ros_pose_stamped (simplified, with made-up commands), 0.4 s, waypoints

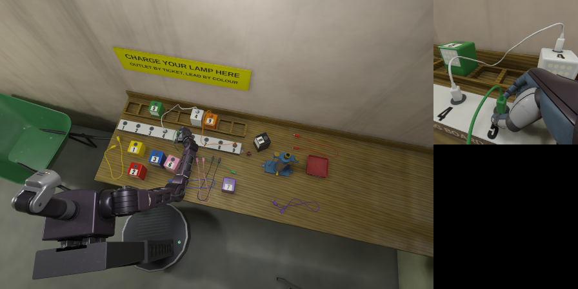R 527 -328 53, 31 59 -75, 92 -37 9, 17, tips 13 19 104, 13 60 105, 6 37 58, -8 35 51, -18 34 47. Base. Camera -108 -501 1387, 37 -3 -93, -12 -99 -1
pose: {position: {x: 0.5269, y: -0.3284, z: 0.0528}, orientation: {x: -0.765, y: -0.537, z: -0.315, w: 0.162}}
gripper: {position: 0.0168}
thumb: {thumb_x: 0.0133, thumb_y: 0.0191, thumb_z: 0.1044}
index: {index_x: 0.0130, index_y: 0.0599, index_z: 0.1055}
middle: {middle_x: 0.0056, middle_y: 0.0371, middle_z: 0.0581}
ring: {ring_x: -0.0085, ring_y: 0.0351, ring_z: 0.0508}
little: {little_x: -0.0183, little_y: 0.0339, little_z: 0.0466}
base: {forward: 0.0000, left: 0.0000, turn_left: 0.000}

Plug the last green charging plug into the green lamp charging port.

pose: {position: {x: 0.4595, y: -0.4084, z: 0.1451}, orientation: {x: -0.822, y: -0.538, z: -0.172, w: 0.072}}
gripper: {position: 0.0171}
thumb: {thumb_x: 0.0130, thumb_y: 0.0192, thumb_z: 0.1047}
index: {index_x: 0.0127, index_y: 0.0597, index_z: 0.1054}
middle: {middle_x: 0.0048, middle_y: 0.0371, middle_z: 0.0620}
ring: {ring_x: -0.0084, ring_y: 0.0334, ring_z: 0.0556}
little: {little_x: -0.0174, little_y: 0.0330, little_z: 0.0492}
base: {forward: 0.0001, left: -0.0002, turn_left: 0.000}
